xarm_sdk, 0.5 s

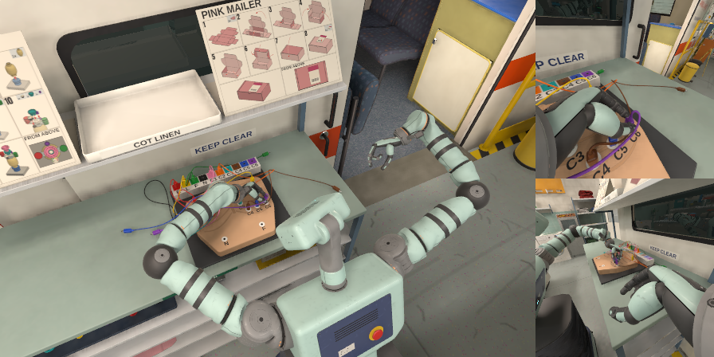R 432 -362 199, -51 57 -64, 74 67 0, 16, tips 13 19 104, 13 59 105, 5 37 62. L 562 7 83, -44 -60 -67, -88 46 16, 2, tips 11 -29 105, 13 -49 106, 5 -38 53. Base. Camera -135 322 1096, 58 -28 -76, -44 -90 -2
right.set_servo_cartesian([431.9, -362.1, 198.7, 179.9, -50.1, 132.2])
right.set_gripper_position(170)
right.move_thumb(13.2, 19.4, 104.0)
right.move_index(13.3, 59.3, 105.0)
right.move_middle(4.8, 36.9, 62.0)
left.set_servo_cartesian([562.0, 7.1, 82.9, 166.5, -46.4, -107.6])
left.set_gripper_position(18)
left.move_thumb(11.3, -29.1, 105.1)
left.move_index(13.3, -48.9, 105.8)
left.move_middle(5.2, -38.0, 52.6)
base.move(0.0, 0.0, 0.0)

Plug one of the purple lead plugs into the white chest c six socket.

right.set_servo_cartesian([431.7, -361.6, 199.0, 180.0, -50.1, 132.2])
right.set_gripper_position(172)
right.move_thumb(13.3, 19.4, 103.7)
right.move_index(13.1, 60.1, 105.0)
right.move_middle(4.7, 36.9, 62.1)
left.set_servo_cartesian([524.9, 2.5, 82.5, 166.7, -46.8, -107.8])
left.set_gripper_position(0)
left.move_thumb(13.9, -51.1, 96.5)
left.move_index(16.6, -28.3, 96.9)
left.move_middle(5.2, -37.9, 52.6)
